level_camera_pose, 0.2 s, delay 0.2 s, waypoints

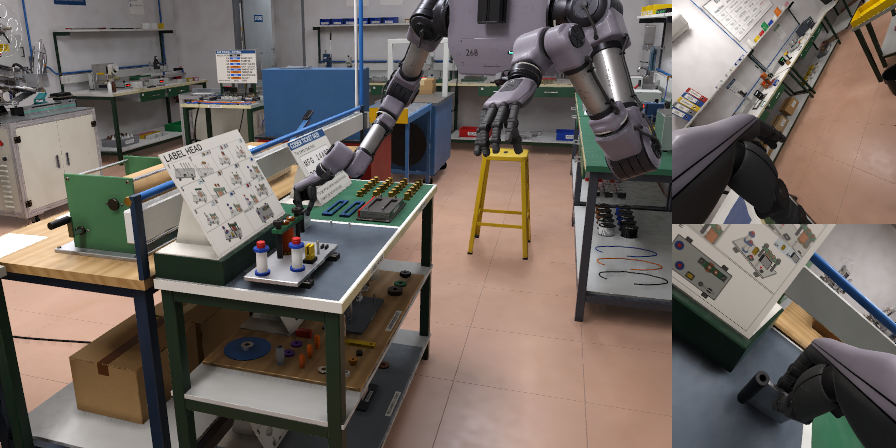R -113 565 1938, -6 100 2, -94 -6 33, 0, tips 15 38 125, 21 53 127, 5 54 125, -11 40 61, -27 38 55. L 316 228 1190, 2 98 -21, 76 12 64, 96, tips 15 12 123, 26 -105 124, 5 -106 125, -16 -106 122, -40 -102 103. Base. Camera 1424, -1 30 95, 100 2 0
R472641735494600502406494533000t500500500i500500500m500500500r500500500l500500500 L579557548502598479576512564096t500500500i500500500m500500500r500500500l500500500 B500500500

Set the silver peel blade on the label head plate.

R472634732494600502406494533000t503523490i499486494m500492495r500501496l500500499 L579557548502598480576512564096
